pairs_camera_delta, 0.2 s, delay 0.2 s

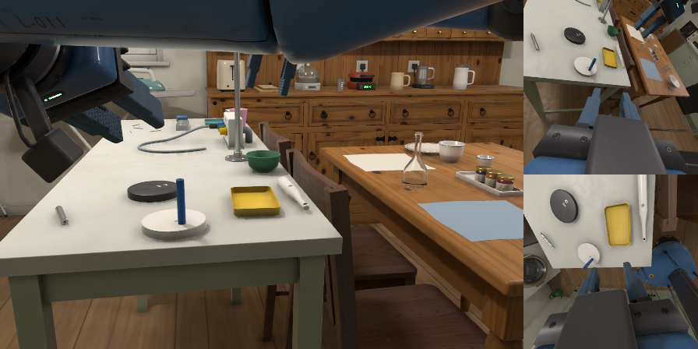R 9 -145 722, -24 95 21, 95 19 23, 44. L -127 -54 440, 30 24 92, 93 -29 -22, 36. Camera 266, 0 -97 -26

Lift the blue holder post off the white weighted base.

R: position x=-27 y=+3 z=-19 rotation rx=+5.2 ry=-27.3 rz=-5.8 | L: position x=-8 y=+1 z=+1 rotation rx=+3.8 ry=-6.9 rz=-27.0
